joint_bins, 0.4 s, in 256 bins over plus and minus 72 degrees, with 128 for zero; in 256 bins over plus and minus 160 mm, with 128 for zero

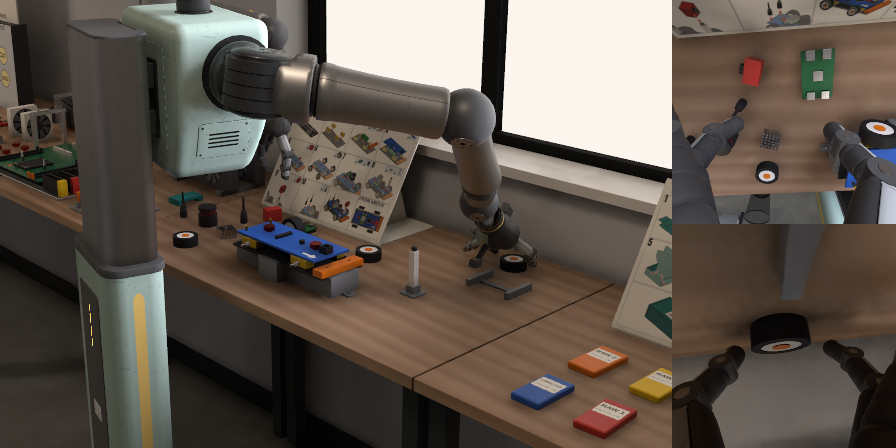R joints 82 32 -124 83 -8 -20 23, 710 -115 812, 64 32 -70, -38 92 7, 75, tips 0 -47 145, 23 102 129, 0 45 147, -23 102 130. L joints 115 75 -124 131 -78 -2 -120, 371 361 931, 0 0 -100, 12 -99 0, 76, tips 0 48 145, 23 -100 132, 0 -46 146, -23 -98 133. Torso joints 753. Base. Camera -624 -1819 1623, 44 83 -33, 88 -47 0

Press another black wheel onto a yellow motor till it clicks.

125 127 128 125 130 129 127 153 128 128 128 128 128 128 128 128 128 128 128 128 128 128 128 128 128 128 128 155 128 128 128 128 128 128 128 128 128 128 127 127 128 128 128 128
